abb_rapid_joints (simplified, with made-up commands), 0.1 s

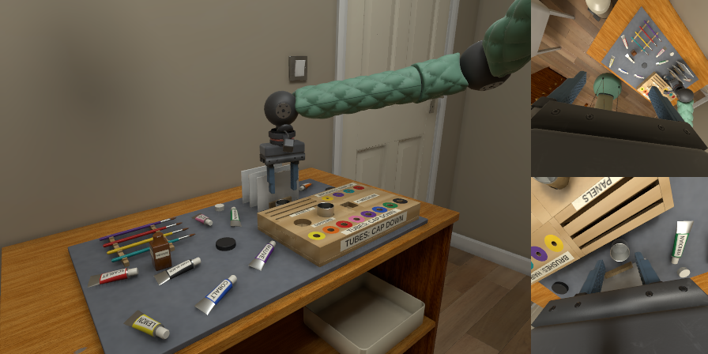R joints 30 62 -47 100 63 -82 -107, 686 -488 93, 0 0 -100, 67 74 0, 53. L joints 106 20 -90 82 -76 97 -117, 841 -37 625, 0 0 -100, 0 -100 0, 110. Torso joints 874. Camera 327 302 403, 44 -84 -31, -89 -45 -3
T_ROB_R: MoveAbsJ [30.4,61.6,-47.2,100.4,63.1,-81.8,-107.2], v10, fine, tool0;
T_ROB_R: g_MoveTo 53.0;
T_ROB_L: MoveAbsJ [105.9,20.1,-89.7,82.3,-76.2,97.3,-116.8], v10, fine, tool0;
T_ROB_L: g_MoveTo 110.0;
Set_torso [874.0];

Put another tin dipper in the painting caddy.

T_ROB_R: MoveAbsJ [30.1,61.4,-47.3,100.1,62.8,-81.4,-107.3], v20, fine, tool0;
T_ROB_L: MoveAbsJ [105.9,20.0,-89.7,82.3,-76.2,97.3,-116.8], v10, fine, tool0;
